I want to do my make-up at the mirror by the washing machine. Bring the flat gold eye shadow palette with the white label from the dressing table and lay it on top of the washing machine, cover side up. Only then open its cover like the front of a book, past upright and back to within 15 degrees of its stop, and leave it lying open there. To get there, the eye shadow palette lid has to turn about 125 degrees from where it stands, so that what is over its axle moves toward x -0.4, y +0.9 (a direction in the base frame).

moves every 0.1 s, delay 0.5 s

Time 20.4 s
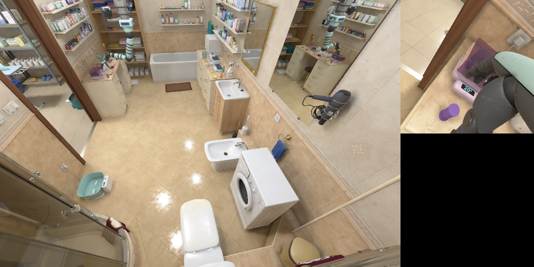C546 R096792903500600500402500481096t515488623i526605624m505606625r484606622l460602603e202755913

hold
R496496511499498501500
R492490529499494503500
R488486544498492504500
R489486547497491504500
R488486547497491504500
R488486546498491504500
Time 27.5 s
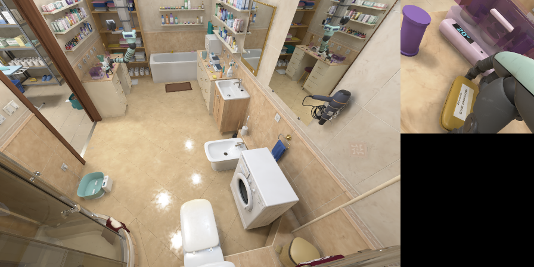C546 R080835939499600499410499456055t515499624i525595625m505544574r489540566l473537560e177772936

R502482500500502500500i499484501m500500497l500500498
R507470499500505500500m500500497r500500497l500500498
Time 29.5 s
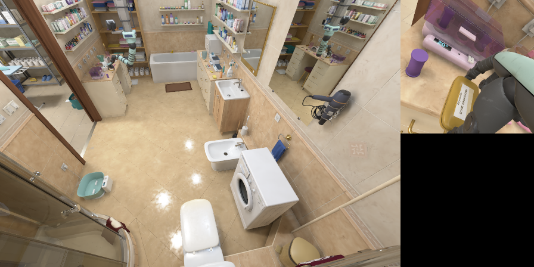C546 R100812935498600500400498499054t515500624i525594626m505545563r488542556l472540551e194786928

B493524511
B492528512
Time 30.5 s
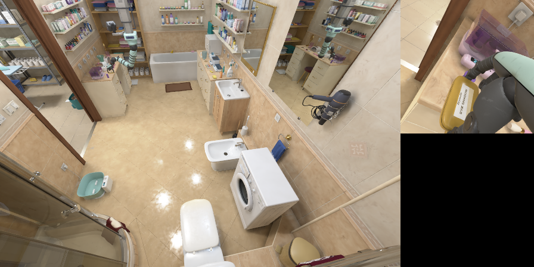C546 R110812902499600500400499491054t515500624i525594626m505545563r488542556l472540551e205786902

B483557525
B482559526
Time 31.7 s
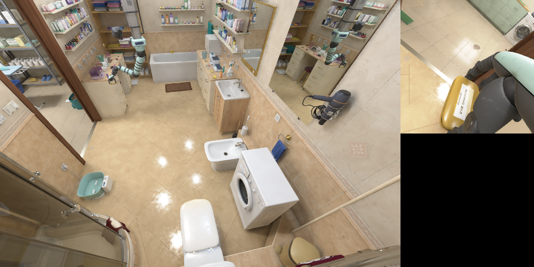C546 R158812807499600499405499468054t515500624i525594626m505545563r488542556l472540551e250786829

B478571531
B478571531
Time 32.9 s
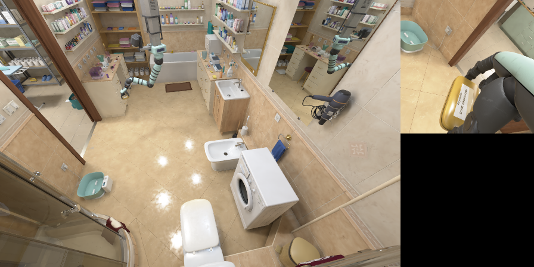C546 R244812710499600499418499443054t515500624i525594626m505545563r488542556l472540551e326786757

B484554524
B485551522
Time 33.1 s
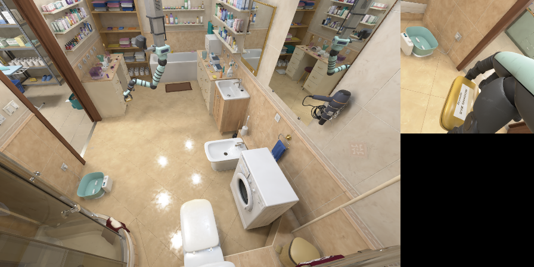C546 R260812698499600499421499439054t515500624i525594626m505545563r488542556l472540551e340786748

B486548521
B487545520
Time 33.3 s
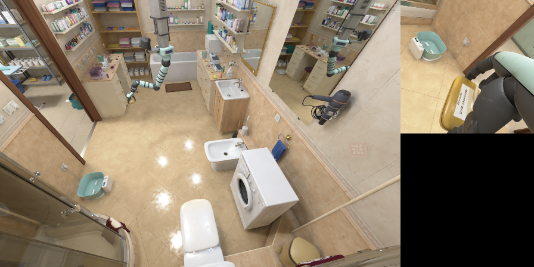C546 R275812687499600499423499436054t515500624i525594626m505545563r488542556l472540551e352786740

B488542519
B489539517
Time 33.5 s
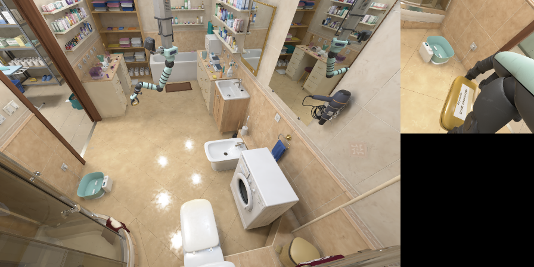C546 R288812677499600499425499433054t515500624i525594626m505545563r488542556l472540551e364786733

B490535515
B491531513
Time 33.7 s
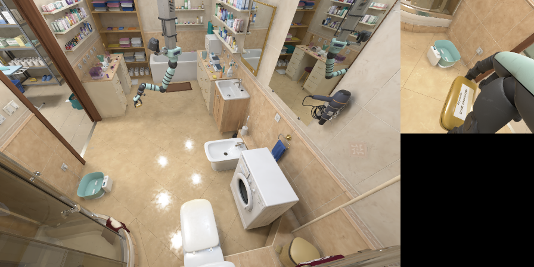C546 R301812669499600499428499431054t515500624i525594626m505545563r488542556l472540551e375786728

B492528512
B493524511
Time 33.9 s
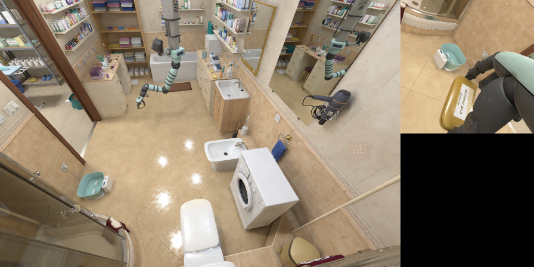C546 R313812662499600499430499429054t515500624i525594626m505545563r488542556l472540551e385786723

B494520509
B496516507
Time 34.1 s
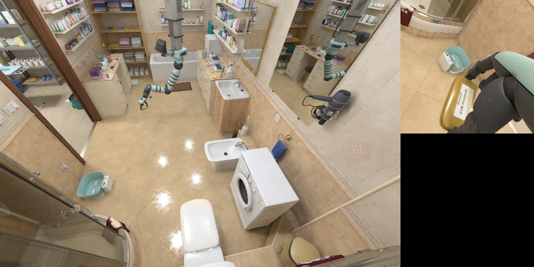C546 R322812657499600499431499427054t515500624i525594626m505545563r488542556l472540551e393786720

B497512505
B498508503
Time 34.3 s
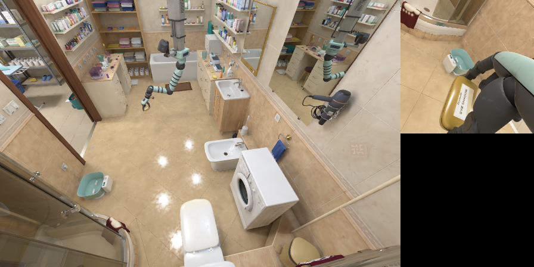C546 R330812653499600499433499426054t515500624i525594626m505545563r488542556l472540551e399786717

hold
B501502502
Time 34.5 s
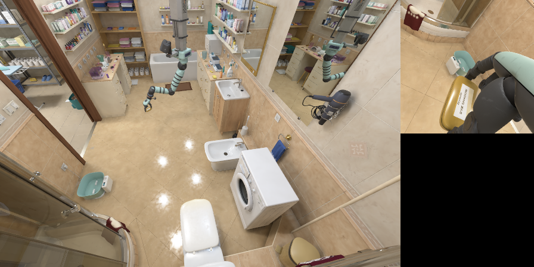C546 R336812650499600499434499425054t515500624i525594626m505545563r488542556l472540551e404786715

B505504506
B509508511
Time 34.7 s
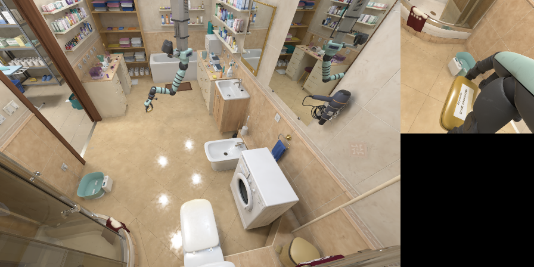C546 R339812648499600499435499424054t515500624i525594626m505545563r488542556l472540551e407786714

B514512517
B518517522
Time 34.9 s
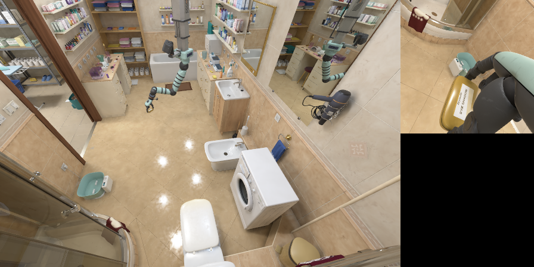C546 R340812648499600499435499424054t515500624i525594626m505545563r488542556l472540551e408786713

B522521527
B525524531
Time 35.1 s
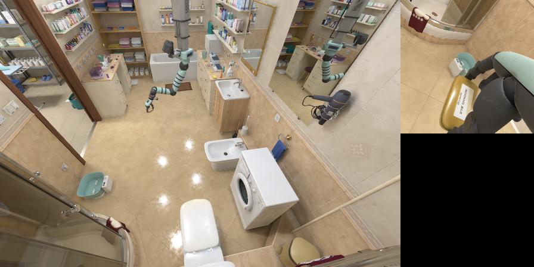C546 R341812646499600499435499424054t515500624i525594626m505545563r488542556l472540551e408786712

B528527536
B532531541
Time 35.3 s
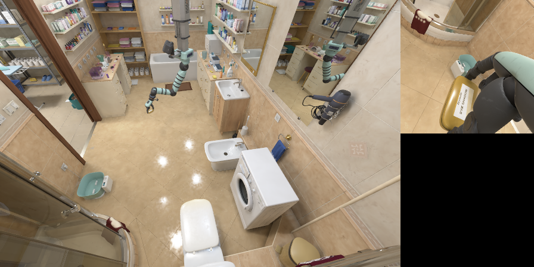C546 R344812640499600499437499422054t515500624i525594626m505545563r488542556l472540551e410786707

B536534545
B539537548
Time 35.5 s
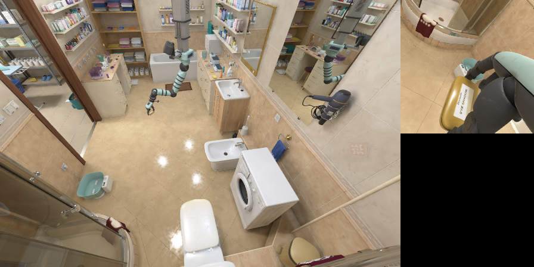C546 R349812629499600499440499420054t515500624i525594626m505545563r488542556l472540551e412786700

B541540552
B543543555
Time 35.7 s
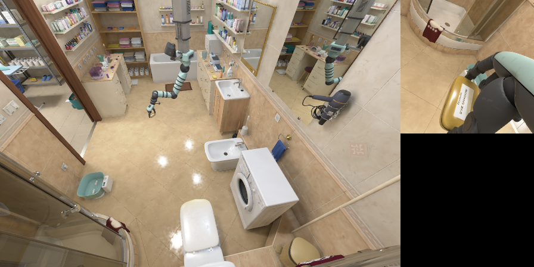C546 R356812616499600499445499417054t515500624i525594626m505545563r488542556l472540551e415786689

B545545558
B547547561
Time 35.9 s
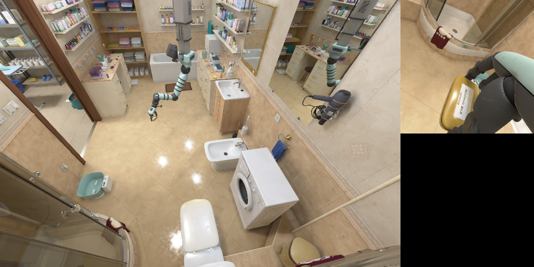C546 R366812599499600499450499413054t515500624i525594626m505545563r488542556l472540551e421786677

B549548562
B550549563
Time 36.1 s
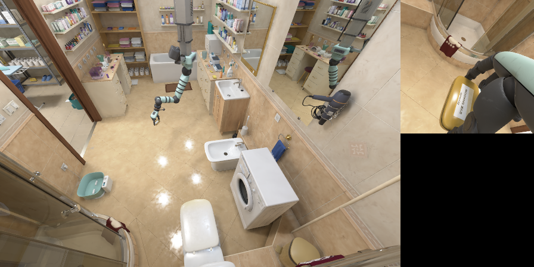C546 R380812581499600499458499409054t515500624i525594626m505545563r488542556l472540551e428786662

B551551565
B551552567
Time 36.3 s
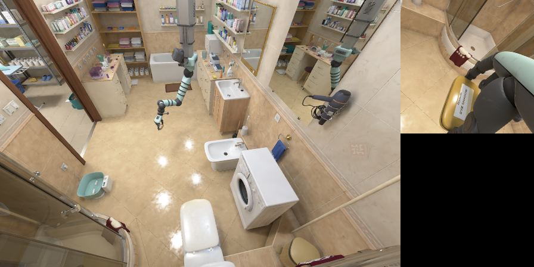C546 R397812562500600499466499406054t515500624i525594626m505545563r488542556l472540551e437786647

B551552567
B551552566
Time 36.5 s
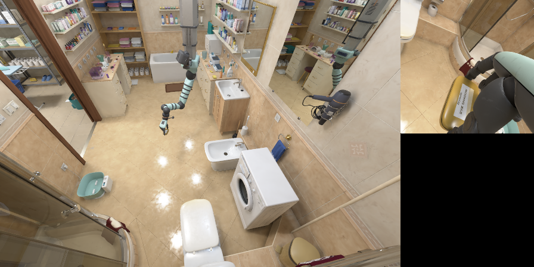C546 R417812543500600499475499403054t515500624i525594626m505545563r488542556l472540551e449786632

B551551566
B551550565
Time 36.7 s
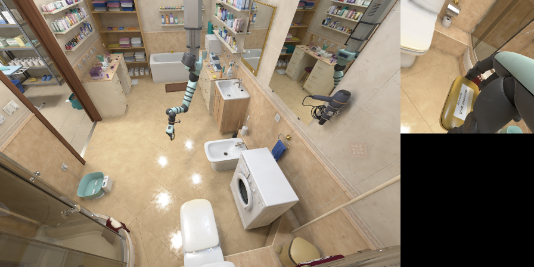C546 R439812525500600499485499401054t515500624i525594626m505545563r488542556l472540551e462786617

B550549564
B548548562
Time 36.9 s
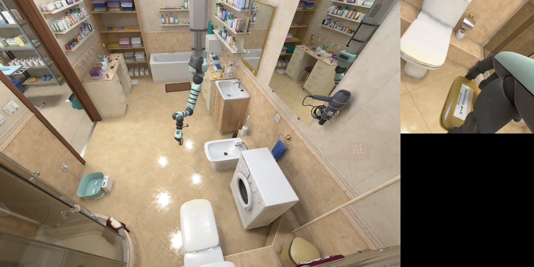C546 R464812509500600499495499400054t515500624i525594626m505545563r488542556l472540551e478786603

B546546559
B545544557
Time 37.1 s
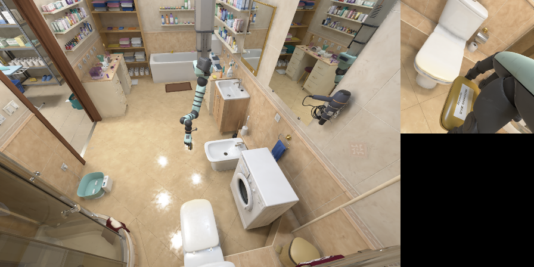C546 R491812496500600499505499400054t515500624i525594626m505545563r488542556l472540551e495786591

B543542554
B540540551
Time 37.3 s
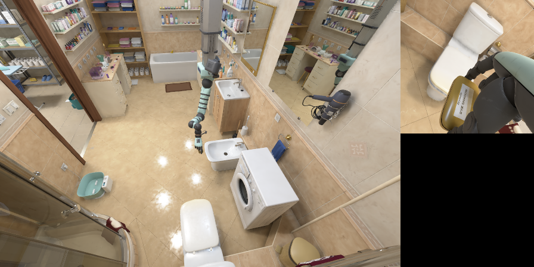C546 R517812486500600499515499401054t515500624i525594626m505545563r488542556l472540551e512786581

B537537548
B530535544
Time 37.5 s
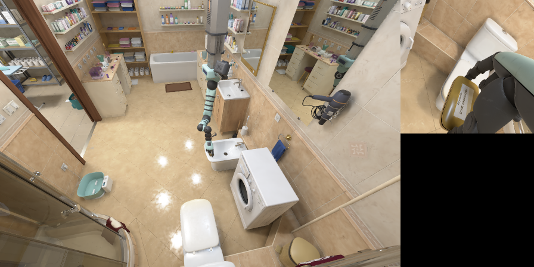C546 R543812480500600499524499403054t515500624i525594626m505545563r488542556l472540551e529786573

B520534539
B514532535
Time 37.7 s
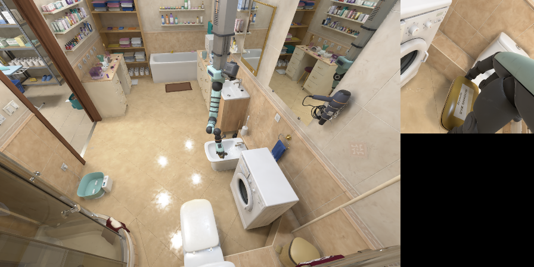C546 R567812475500600499532499405054t515500624i525594626m505545563r488542556l472540551e545786567

B513528531
B512524526
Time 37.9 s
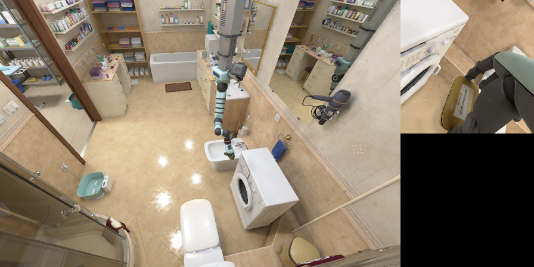C546 R588812474501600499539499408054t515500624i525594626m505545563r488542556l472540551e560786564

B510519520
B508514515
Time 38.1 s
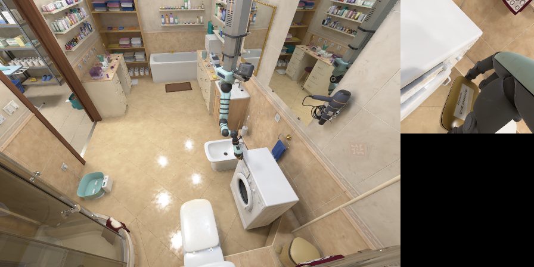C546 R606812475501600499545499411054t515500624i525594626m505545563r488542556l472540551e571786563

B506508510
B503504505
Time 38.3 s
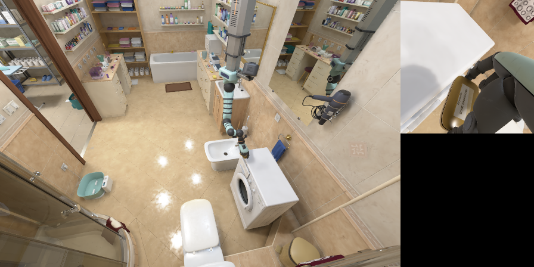C546 R619812479501600499549499413054t515500624i525594626m505545563r488542556l472540551e580786565

hold
hold
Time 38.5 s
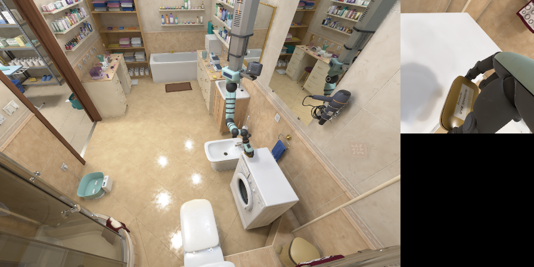C546 R628812481501600499552499414054t515500624i525594626m505545563r488542556l472540551e587786566

hold
hold
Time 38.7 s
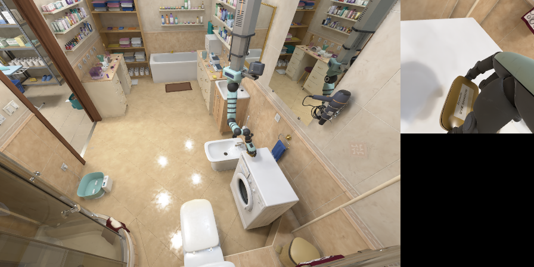C546 R633812482501600499553499415054t515500624i525594626m505545563r488542556l472540551e590786567

R514510504500497500500
R528521508500495501500
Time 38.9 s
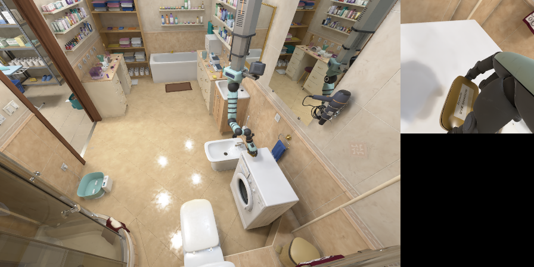C546 R633812483501600499553499415054t515500624i525594626m505545563r488542556l472540551e590786567

R533528512500494501500
R528528510499495501500
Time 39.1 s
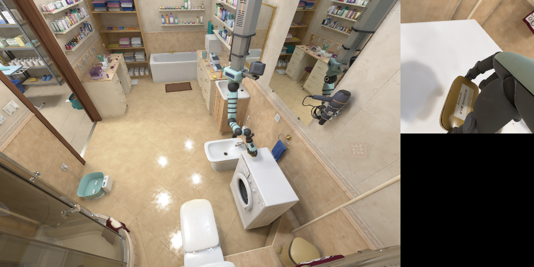C546 R633812482501600499553499415054t515500624i525594626m505545563r488542556l472540551e590786567

R518528506499497500500
R509527504499498500500t503516500i498483500r500501500l500501500
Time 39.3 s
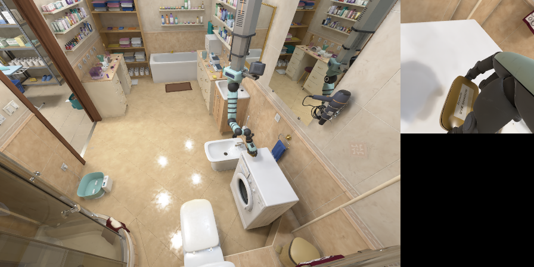C546 R635813483501600499555499416054t515500624i525594626m505545563r488542556l472540551e591786568

R501521501
R500514501
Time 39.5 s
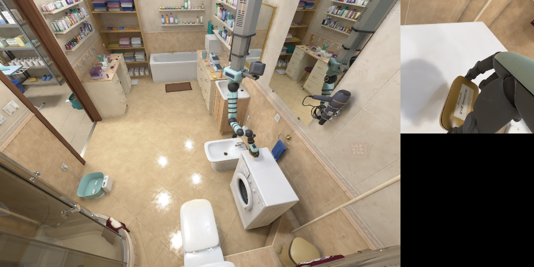C546 R643819485500600499558499419054t515500624i525594626m505545563r488542556l472540551e594788573

R500506500
hold
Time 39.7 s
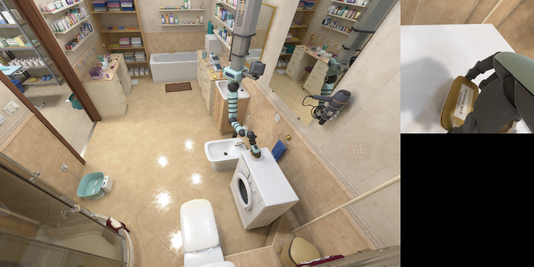C546 R647826487500600499561499420054t515500624i525594626m505545563r488542556l472540551e596790577

R500500500
hold
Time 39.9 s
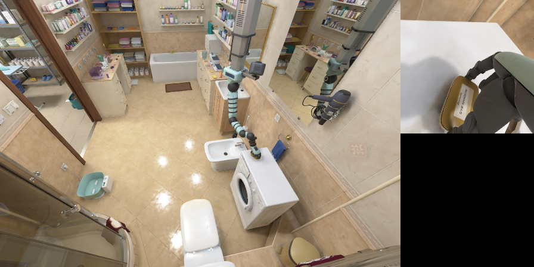C546 R647831487500600499561499421054t516500624i525593626m505545563r488543556l472540551e596791579

hold
R500502500
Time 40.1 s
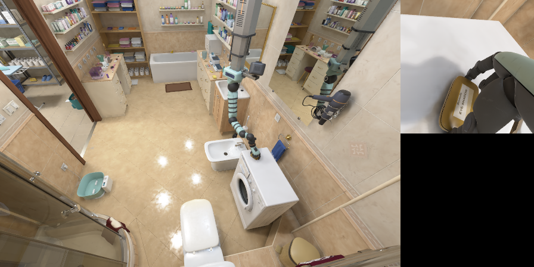C546 R647832487500600499561499421054t516499624i525593626m505545563r488543556l472541551e596791580

R500503500
R500503500
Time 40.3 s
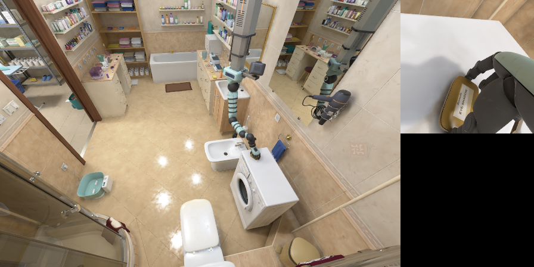C546 R647832487500600498561499421054t516499624i525593626m505545563r488543556l472541551e596791580

hold
R500503501
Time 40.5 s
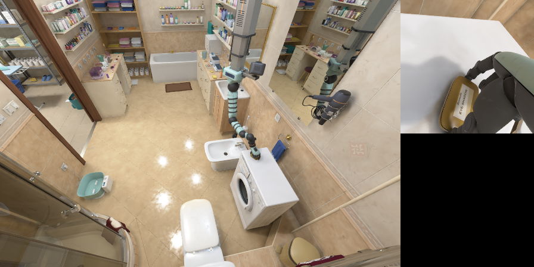C546 R647832487500600498561499421054t516499624i525593626m505545563r488543556l472541551e596791580

Rt501518501i499486501
Rt500513501i499489501
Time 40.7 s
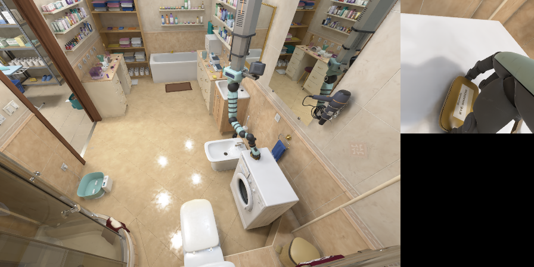C546 R648832487500600498561499421055t516499624i525593626m505545563r488543556l472541551e596791580

R500502501t500504501i500496501
R500500501t500499500i500500499
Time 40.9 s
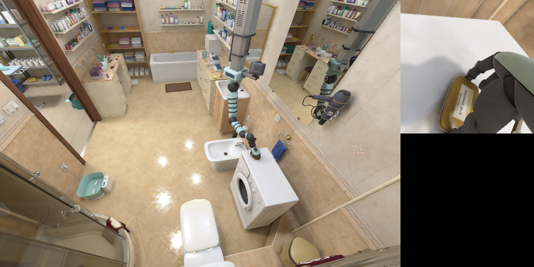C546 R648832486500600498561499421055t516498624i525592626m505545563r488543556l472541551e596791580

Ri500501500
Rt501499500
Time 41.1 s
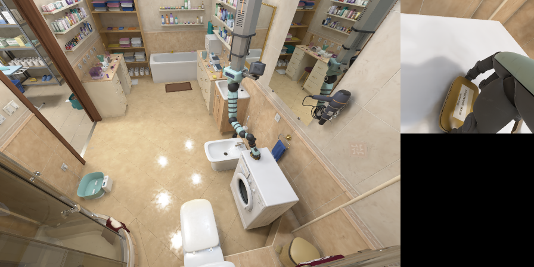C546 R648832486500600498561499421055t516498624i525592626m505545563r488543556l472541551e596791580

Ri500501500
R500500499501500499500t500497500i500502500
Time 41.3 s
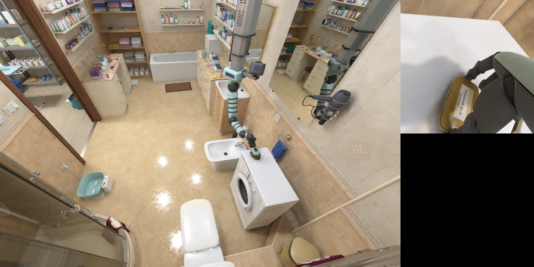C546 R648832487500600498561499421056t516498624i525593626m505545563r488543556l472541551e596791580

R499499498504500495500t500494500i501506500m500499503r500499503l500499502
R497499496508500491500t500493500i501508500m500499507r500499505l500499504
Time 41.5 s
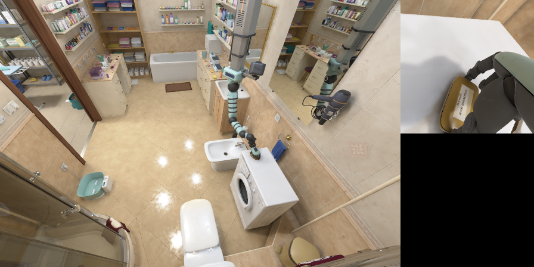C546 R648832487500600498561499421058t516497624i525594625m505545563r488543556l472541551e596791580

R495499495511501489500t499496500m500498507r500499505l500499504
R495499496512501488500m500500506r500499505l500499504
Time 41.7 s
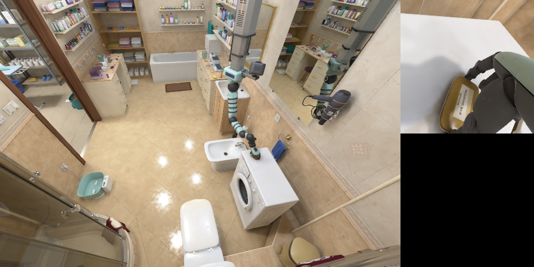C546 R648832487500600498561499421058t516496624i525595626m505545563r488543556l472541551e596791580

R495499497512500487500m500500505r500499505l500499504
R496500497512500487500i500499500r500499504l500499503
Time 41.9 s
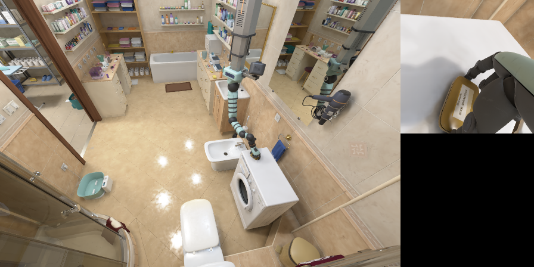C546 R648832487503600501561499421063t516493624i525597626m505544564r488543556l472540552e595790578

R496501497512500488500r500499503l500499502
R497501497512500488500l500499501
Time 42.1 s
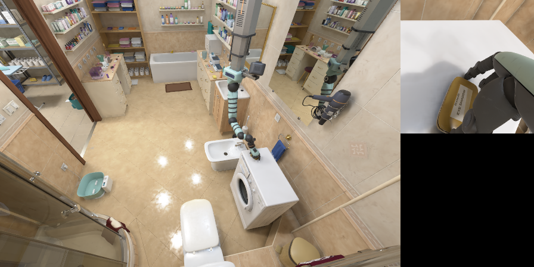C546 R647832486511599509561500420069t516489623i526603625m505543569r488542560l472539555e593788572

R497502497511500488500
R497502497511500488500
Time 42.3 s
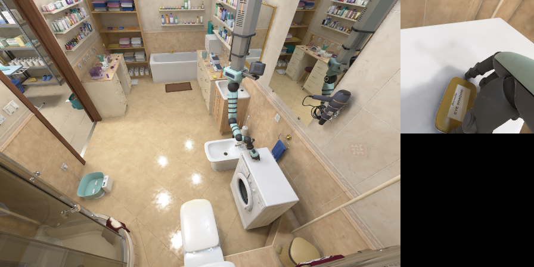C546 R646832486521596517560501420068t515490624i526603625m505543572r489541563l473539557e591785566

R497502497511500489500
R497502496511500489500
